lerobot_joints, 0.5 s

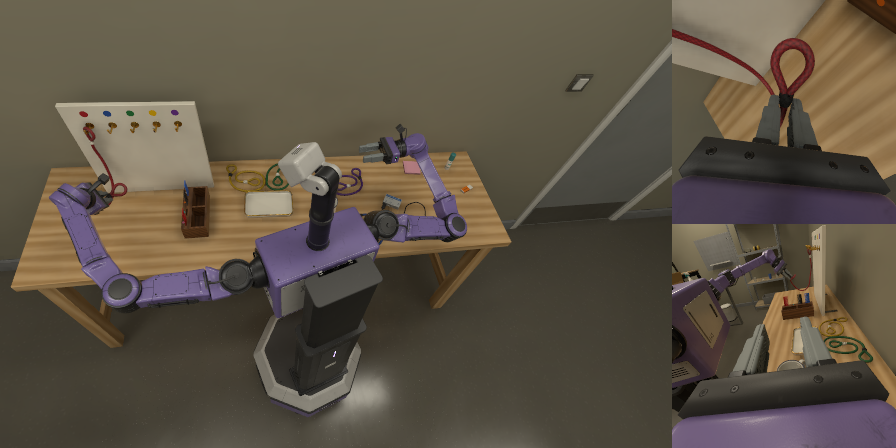R joints 127 115 72 117 137 93 -96, 354 -333 306, 20 98 -6, 98 -20 0, 42. L joints 114 84 77 76 89 80 -110, 570 553 193, 58 -26 -77, -81 -31 -51, 15. Torso joints 657. Base. Camera -456 306 1283, 47 -33 -82, -44 -89 11
{"right_j1.pos": 127.0, "right_j2.pos": 115.4, "right_j3.pos": 71.6, "right_j4.pos": 116.5, "right_j5.pos": 136.9, "right_j6.pos": 93.5, "right_j7.pos": -96.1, "right_grip.pos": 45, "left_j1.pos": 113.5, "left_j2.pos": 83.6, "left_j3.pos": 77.2, "left_j4.pos": 75.6, "left_j5.pos": 89.0, "left_j6.pos": 79.8, "left_j7.pos": -110.0, "left_grip.pos": 16, "t1.pos": 656.8, "forward.pos": 0.0, "left.pos": 0.0, "turn_left.pos": 0.0}

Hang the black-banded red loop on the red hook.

{"right_j1.pos": 127.0, "right_j2.pos": 115.4, "right_j3.pos": 71.6, "right_j4.pos": 116.5, "right_j5.pos": 136.8, "right_j6.pos": 93.5, "right_j7.pos": -96.1, "right_grip.pos": 45, "left_j1.pos": 107.4, "left_j2.pos": 78.6, "left_j3.pos": 83.0, "left_j4.pos": 61.2, "left_j5.pos": 127.6, "left_j6.pos": 52.1, "left_j7.pos": -84.1, "left_grip.pos": 1, "t1.pos": 656.8, "forward.pos": 0.0, "left.pos": 0.0, "turn_left.pos": 0.0}
